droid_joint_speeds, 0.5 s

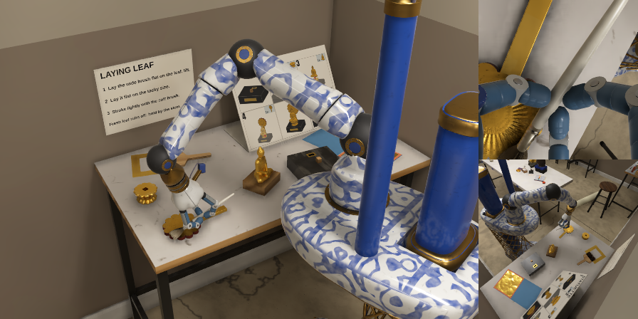R joints -9 61 42 97 -53 68 -86, 411 210 844, -12 -38 -92, -95 30 0, 11, tips 0 -16 132, 11 7 131, -11 7 131. Torso joints 589. Base. Camera -441 933 1763, 58 -60 -55, -73 -69 -3

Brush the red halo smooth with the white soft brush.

[0.12, -0.10, 0.03, 0.03, 0.02, 0.01, -0.11, 1.00, 0.000, 0.000, 0.000, 0.000, 0.000, 0.000, 0.000, 0.000, 0.000, 0.000, 0.000, 0.000, 0.000]
